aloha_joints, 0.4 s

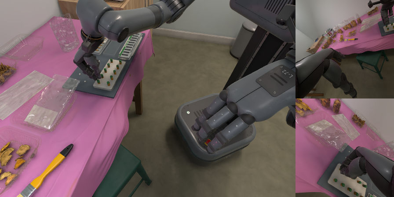R joints 47 12 -29 73 15 -100 70, 660 -100 798, -24 17 -96, 77 -56 -29, 0, tips 17 41 124, 24 52 125, 6 51 125, -13 41 63. L joints 10 19 3 144 19 -115 17, 449 274 935, 0 0 -100, -100 0 0, 96, tips 17 13 122, 29 -106 123, 6 -107 125, -18 -107 121. Torso joints 557. Camera 652 367 1206, -24 -58 -78, -93 37 1
[0.182, 0.338, 0.050, 2.509, 0.328, -2.011, 0.300, 1.00, 0.017, 0.013, 0.122, 0.029, -0.106, 0.123, 0.006, -0.107, 0.125, -0.018, -0.107, 0.121, 0.817, 0.209, -0.512, 1.277, 0.258, -1.744, 1.224, 0.00, 0.017, 0.041, 0.124, 0.024, 0.052, 0.125, 0.006, 0.051, 0.125, -0.013, 0.041, 0.063, 0.557]

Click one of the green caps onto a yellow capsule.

[0.182, 0.338, 0.050, 2.509, 0.328, -2.012, 0.300, 1.00, 0.017, 0.013, 0.122, 0.029, -0.106, 0.123, 0.006, -0.107, 0.125, -0.018, -0.107, 0.121, 0.803, 0.207, -0.519, 1.264, 0.252, -1.718, 1.225, 0.00, 0.017, 0.044, 0.123, 0.024, 0.049, 0.124, 0.006, 0.050, 0.124, -0.013, 0.040, 0.063, 0.557]
